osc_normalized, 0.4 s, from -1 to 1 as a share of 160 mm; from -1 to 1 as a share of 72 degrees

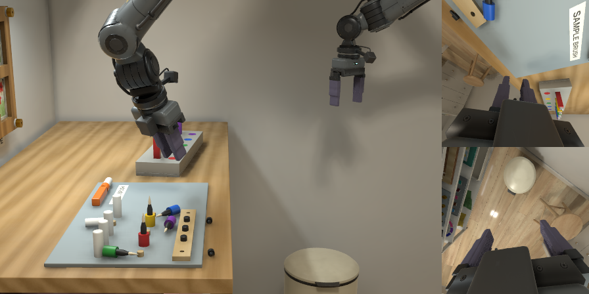R 80 -250 140, 0 0 -100, -17 -99 0, 94. L 111 435 114, 2 -47 -88, 100 4 0, 24. Base. Camera -761 1309 437, 63 -74 -25, -76 -65 0

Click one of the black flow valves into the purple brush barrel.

[0.000, 0.000, 0.000, 0.000, 0.000, 0.000, -1.00, -0.438, 0.321, -0.104, 0.175, -0.007, -0.138, 0.49, 0.000, 0.000, 0.000]
